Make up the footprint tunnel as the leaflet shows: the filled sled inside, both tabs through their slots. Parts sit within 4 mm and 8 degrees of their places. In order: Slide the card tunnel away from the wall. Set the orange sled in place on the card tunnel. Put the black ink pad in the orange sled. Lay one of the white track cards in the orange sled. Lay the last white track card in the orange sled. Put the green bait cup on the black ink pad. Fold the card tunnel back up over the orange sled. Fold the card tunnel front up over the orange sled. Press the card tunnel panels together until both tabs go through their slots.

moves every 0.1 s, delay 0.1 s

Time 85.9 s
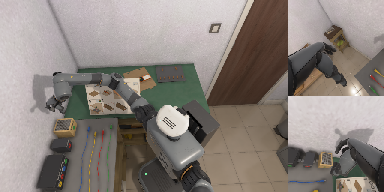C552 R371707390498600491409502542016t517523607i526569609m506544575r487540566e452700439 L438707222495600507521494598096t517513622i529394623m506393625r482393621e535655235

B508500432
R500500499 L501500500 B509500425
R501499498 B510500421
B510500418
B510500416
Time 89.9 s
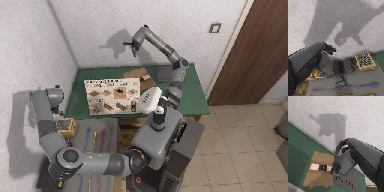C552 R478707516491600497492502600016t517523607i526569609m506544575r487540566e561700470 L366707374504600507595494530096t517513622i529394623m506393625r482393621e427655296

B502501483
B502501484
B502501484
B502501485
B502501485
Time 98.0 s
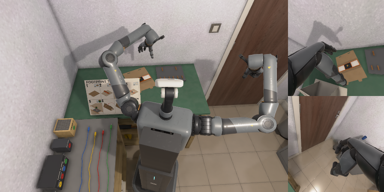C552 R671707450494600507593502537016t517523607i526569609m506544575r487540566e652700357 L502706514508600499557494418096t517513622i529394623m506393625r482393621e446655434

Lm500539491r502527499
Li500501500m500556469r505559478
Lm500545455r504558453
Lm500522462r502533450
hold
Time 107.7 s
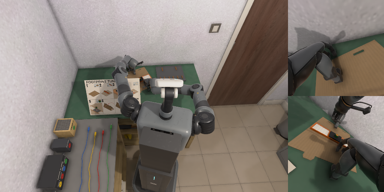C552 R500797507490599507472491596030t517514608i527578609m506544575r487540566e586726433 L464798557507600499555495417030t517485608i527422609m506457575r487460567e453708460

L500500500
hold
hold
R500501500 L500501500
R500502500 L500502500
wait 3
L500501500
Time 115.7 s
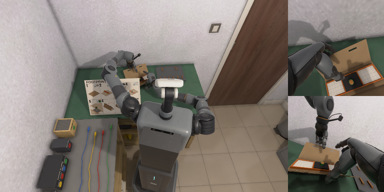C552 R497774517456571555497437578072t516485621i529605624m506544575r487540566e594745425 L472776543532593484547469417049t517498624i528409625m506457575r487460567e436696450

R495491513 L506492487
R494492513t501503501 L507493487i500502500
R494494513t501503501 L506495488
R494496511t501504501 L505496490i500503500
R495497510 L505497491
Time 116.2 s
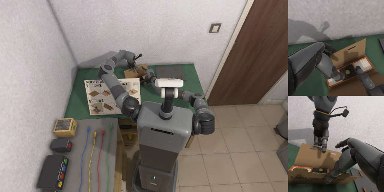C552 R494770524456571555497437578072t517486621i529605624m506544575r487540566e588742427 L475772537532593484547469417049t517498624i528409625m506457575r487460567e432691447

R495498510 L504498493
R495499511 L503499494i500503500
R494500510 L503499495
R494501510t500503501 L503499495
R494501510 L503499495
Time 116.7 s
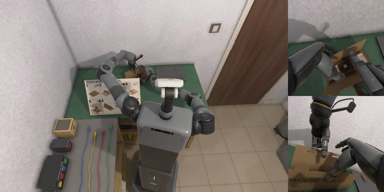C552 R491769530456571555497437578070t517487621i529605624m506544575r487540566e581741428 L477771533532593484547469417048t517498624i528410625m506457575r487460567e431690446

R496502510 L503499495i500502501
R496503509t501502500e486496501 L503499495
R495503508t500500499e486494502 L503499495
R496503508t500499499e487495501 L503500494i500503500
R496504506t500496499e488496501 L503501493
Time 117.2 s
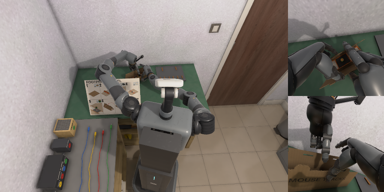C552 R488771535456571555497437578070t517487621i529605624m506544575r487540566e574739429 L478771530532593484547469417049t517498624i528410625m506457575r487460567e430689445

R498504505t500495498e490496501 L504500492e499495497
R498503505e491496500 L505501492e499495497
R498503504e491496500 L504501492e498497497
R498502503e493496500 L504502492
R498501503e493496500 L503501494
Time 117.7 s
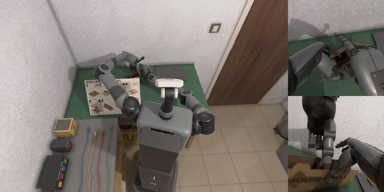C552 R487773538456571556497437577077t516481618i529605624m506544575r487540566e569737429 L480771526532593484547469417048t517498624i527411625m506457575r487460567e429687443

R499501502t500501501 L502501496
Li500501500
hold
L500500500
hold
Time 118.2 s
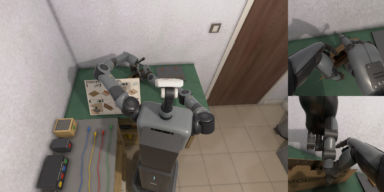C552 R487773538456570556497437577077t516481618i529605624m506544575r487540566e568736429 L480772525532593484547469417048t517498624i527411625m506457575r487460567e429687443

hold
Li500499500
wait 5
Rt501502501
hold
hold
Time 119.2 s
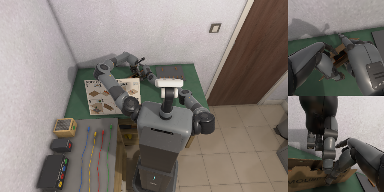C552 R487773538456570556497437577076t516482619i529605624m506544575r487540566e568736429 L480771525532593484547469417048t517498624i527410625m506457575r487460567e429687443

hold
hold
hold
hold
hold
hold
hold
hold
hold
Li500499500
hold
hold
hold
hold
hold
hold
hold
hold
hold
hold
Li500501500
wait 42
Rt500501500
hold
hold
hold
hold
hold
hold
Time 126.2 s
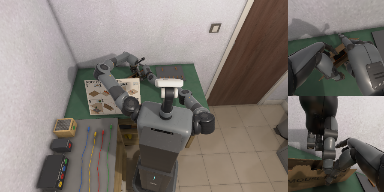C552 R487773538456570556497437577076t517481618i529605624m506544575r487540566e568736429 L480772525532593484547469417048t517498624i527410625m506457575r487460567e429687443

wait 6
Rt501500500
hold
hold
Li500502500
hold
hold
Li500501500
hold
hold
hold
Rt500501501
hold
hold
Rt500501500
hold
Rt501502500
hold
hold
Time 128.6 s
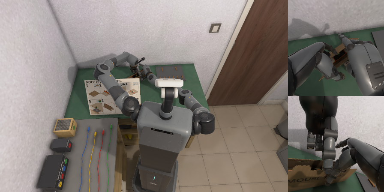C552 R487773538456570556497437577076t516482618i529605624m506544575r487540566e568736429 L480772525532593484547469417048t517498624i527410625m506457575r487460567e429687443

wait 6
Li500501501
hold
hold
hold
hold
Rt500500501
Li500500499
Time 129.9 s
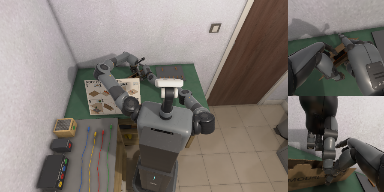C552 R487773538456570556497437577075t517483618i529605624m506544575r487540566e568736429 L480772525532593484547469417048t517498624i527410626m506457575r487460567e429687443

hold
Rt500501500
hold
hold
hold
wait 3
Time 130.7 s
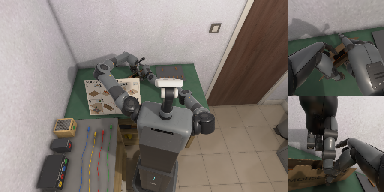C552 R487773538456570556497437577075t516482618i529605624m506544575r487540566e568736429 L480772525532593484547469417048t517498624i528410625m506457575r487460567e429687443

Li500502500
hold
Rt501501501
hold
Li500501501
hold
hold
Li500501500
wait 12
Li500500499
hold
hold
hold
hold
Li500501501
hold
hold
hold
hold
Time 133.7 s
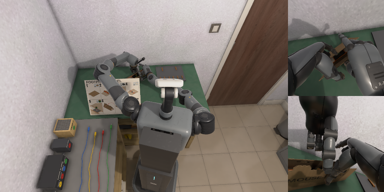C552 R487773538456570556497437577075t516483619i529605624m506544575r487540566e568736429 L480772525532593484547469417048t517498624i527410625m506457575r487460567e429687443

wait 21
Li500501499
hold
hold
hold
Rt500502502 Li500499501
Rt500503503
Rt500503502
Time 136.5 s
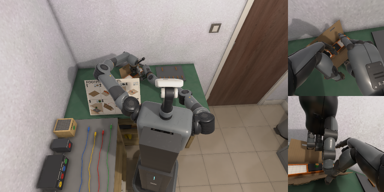C552 R487773538456570556497437577073t517484621i529605624m506544575r487540566e568736429 L480772525532593484547469417048t517498624i527410625m506457575r487460567e429687443

hold
hold
R502501497 L497497503
R505502494t500501501e513499503 L494493507
R507503492 L492491510
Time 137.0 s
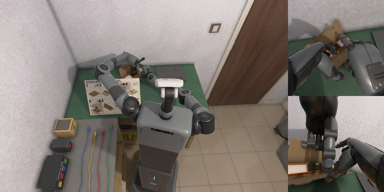C552 R487773537456570556497437577071t517487622i529605624m506544575r487540566e570736430 L479771526532593484547469417048t517498624i527410625m506457575r487460567e429687443

R508503491 L491491511
R509505491 L490491512
R510506491 L490492513
R509506493 L490493513
R507506495 L489493512
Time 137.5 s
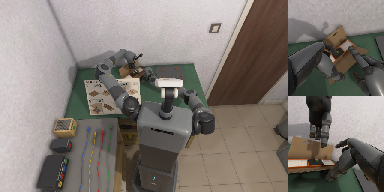C552 R492776533456570556497437577070t517487622i529605624m506544575r487540566e579738429 L475766533532593483547469417048t517498624i527410625m506457575r487460567e430688444

R505505496 L491493510
R503504497 L493495508
R502503499 L493498508
L492500509
L495501506
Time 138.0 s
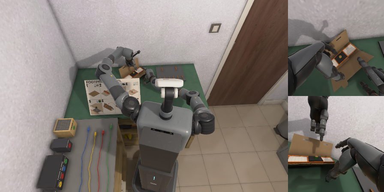C552 R494778531456570556497437577070t517487622i529605624m506544575r487540566e581739429 L470764538532593483547469418048t517498624i527410625m506457575r487460567e431690446

R500500499
L500500500
hold
R501500499 L500499501
R503501495 L497499507
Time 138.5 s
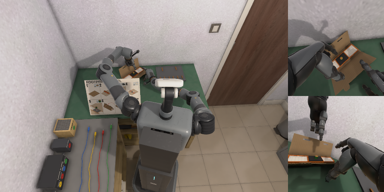C552 R494778531456570556497437577070t517487622i529605624m506544575r487540566e582739429 L469764539532593484547469417048t517498624i527410625m506457575r487460567e431690446

R506501490 L493498514
R508502483e520499500 L490497521
R510502479 L489497525
R511502478 L487499526
R511502478 L487501526
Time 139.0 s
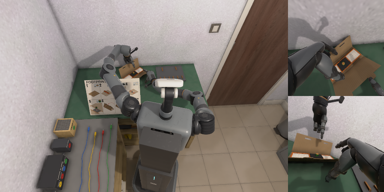C552 R498779523456570556497437577070t517487622i529605624m506544575r487540566e592740428 L465763550532593483547469418048t517498624i527410625m506457575r487460567e439696453

R511502477499500500500 L489508521
R510502478e519500496 L493515515
R508502483e514499497 L497517507
R506502488e510500497 L501516500
R503501493 L501509498
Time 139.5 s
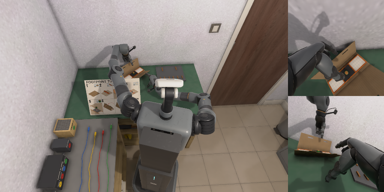C552 R503780512456571555497437578070t517487622i529605624m506544575r487540566e602740425 L461769558532593483547469418048t517498624i527410625m506457575r487460567e447705457

hold
hold
L500500500
hold
L502500498
L505500496
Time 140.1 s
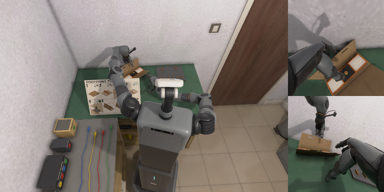C552 R503780511456571555497437578070t517487622i529605624m506544575r487540566e602740425 L462771557532593484547469417048t517498624i527410625m506457575r487460567e446705457

L507500494
L510500493
L512500491
L514500489
L514500488
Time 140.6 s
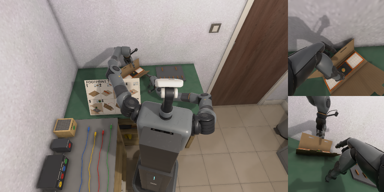C552 R503780511456571555497437578070t517487622i529605624m506544575r487540566e602740425 L466771553532593484547469417049t517498624i528410625m506457575r487460567e442700455

L515500488
L514501488
L515501489e498490497
L513501490
L511500492
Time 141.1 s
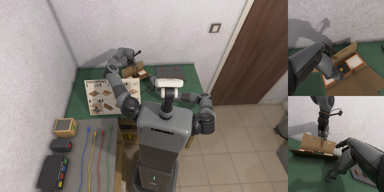C552 R503780511456571555497437578070t517487622i529605624m506544575r487540566e602741425 L474772547532593484547469417049t517498624i528410625m506457575r487460567e440695453

L507500494
L505500496
hold
L501500499
hold
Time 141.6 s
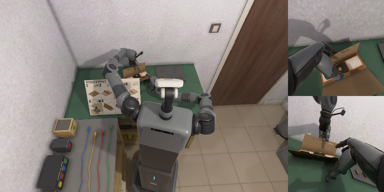C552 R503780511456571555497437578070t517487622i529605624m506544575r487540566e602741425 L477772545532593484547469417049t517498624i528410625m506457575r487460567e439694452

hold
R501500499t500502501i499493501 L498499503
R501501498t500504501i499492501 L495498506
R501501497500501500500t500505502 L491498506
R501500497t500506501i500499500 L488498504
R501498496500502501500t500507502i500494501m500500499 L485499500
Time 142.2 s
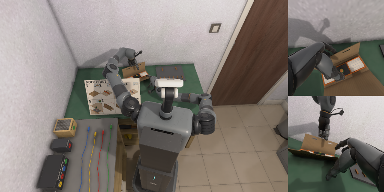C552 R504781510456571556497437578061t517493624i528597625m506544575r487540566e602741424 L473771547532593483547469417049t517498624i528410625m506457575r487460567e439696453

R501497495500503502500t500502500i500500501m500501500 L483500495
R501495496499503502500i500501500m500500501 L484500491
R502494497499503502500m500500501 L487500490
R502493497499504503500 L493500490
R502493498499504503500 L499500490
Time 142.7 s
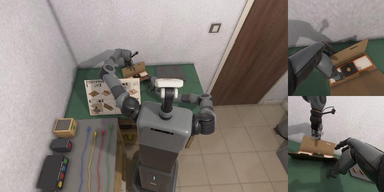C552 R504778508457570557505438579058t517495624i528597625m506544575r487540566e603742424 L466771543532593484547469417049t517498624i528410625m506457575r487460567e433694449

R501493498499504503500 L504500490
R501493499499505503500 L505501490
R500493499499505503500 L508501491
R500494500499505503500 L510500491
R500495502499505503500e496500501 L512500490
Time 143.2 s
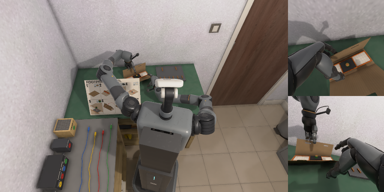C552 R505774508458568560516440579059t517495624i528597625m506544575r487540566e602743423 L469772538532593484547469417049t517498624i528410625m506457575r487460567e431692446

R500495502500504503500e495500502 L514500489
R500496502500504503500e495501501 L515500488
R499496503499504503500 L516500487
R499496503499504503500 L515500487
R499497503499504503500 L514500487
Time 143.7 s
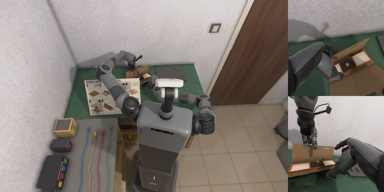C552 R504772509459566562525443578059t517495624i528597625m506544575r487540566e600744424 L477772531532593484547469417049t517498624i528410625m506457575r487460567e430689445

R499498502499503502500 L513500489
R499499502500503501500 L512500491
R500499501500502501500 L509500493
R500499501 L506500495
hold
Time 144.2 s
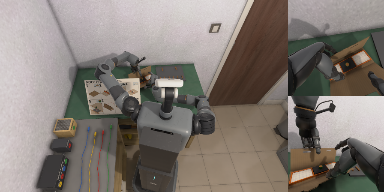C552 R504771510460566563530444577059t517495624i528597625m506544575r487540566e598745424 L482772526532593484547469417049t517498624i528410625m506457575r487460567e430688444

hold
hold
R497505506
R493511513
R490516518 L500501500
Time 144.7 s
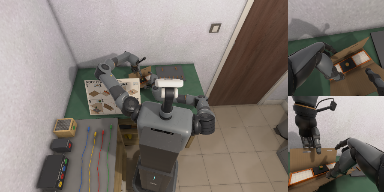C552 R503773513459566564530444577059t517495624i528597625m506544575r487540566e595745424 L482772526532593484547469417049t517498624i528410625m506457575r487460567e430688444

R488519521 L500502500
R488519521e474501502 L500502500
R489518518e474499502 L500501500
R491515515 L500501500
R494512511
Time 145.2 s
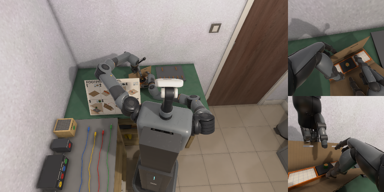C552 R497783524460566564530444577059t517495624i528597625m506544575r487540566e581746425 L482773526532593484547469417049t517498624i528410625m506457575r487460567e430688445

R496509507 L500502500
R497506505
Lm500499500
R500501501
hold
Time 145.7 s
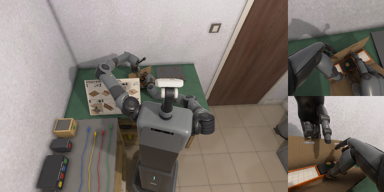C552 R496786526459566564530444577059t517495624i528597625m506544575r487540566e577747425 L482773526532593484547470417049t517498624i528410625m506456574r487460567e430688445

hold
R500501500
R499501501 Lm500500501
R499502501t499500500
R499502502
hold
R499502502500501500500 L500502500m500499501
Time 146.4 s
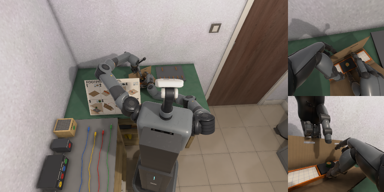C552 R495786527459566563530444577058t517496624i528597625m506544575r487540566e576747425 L482773526532593484547470417049t517498624i528410625m506456575r487460567e430688445

R500502502
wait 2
R500501502 Lm500500501
R499501502
R499500502t499500499
R500499501
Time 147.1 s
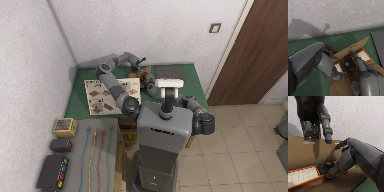C552 R495786527460566563530444577058t517495624i528597625m506544575r487540566e575747425 L482773526532593484547470417049t517498624i528410625m506456575r487460567e430688445

R502497498
R504493495
R507489490501497499500t500500501
R509485486501495498500
R512481483502493496500e535490505
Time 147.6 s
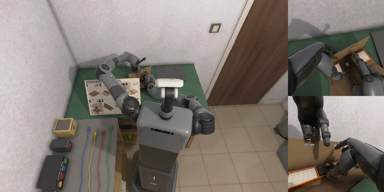C552 R497782524459566563527443578059t516495623i528597625m506544575r487540566e584746425 L482773526532593484547470417049t517498624i528410625m506456575r487460567e430688445

R512479481502490495500 L500502500e501499500
R512481482502489494500 L499502501e502498501
R511483483502488494500
R510490483502489494500 L499503501
R508497485501490495500 L499503501
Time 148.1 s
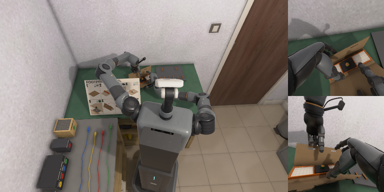C552 R503772513455568557507439579058t516496624i528597625m506544575r487540566e603738426 L482773527532593484547470417049t517498624i528410625m506456575r487460567e431688445

R506505489501492496500
R504511494501493496500 L499503501m500499500
R500515499501495497500
R497514504501497499500e495504500
R495511507500498500500 Lm500500501
